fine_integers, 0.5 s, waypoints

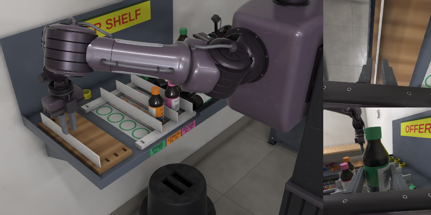R 502 -150 171, 26 97 -1, 97 -26 0, 48. L 510 362 86, -1 0 -100, 0 -100 0, 18. Base. Camera -314 784 743, 59 -58 -56, -71 -70 -2
50208,-15037,17051,-14091,-10745,-13921,4798,51012,36175,8567,-31368,57,86,1807,0,0,0

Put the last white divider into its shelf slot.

50181,-15026,17111,-14055,-10728,-13937,4111,52727,36139,4726,-31360,71,21,1807,13,-18,-3
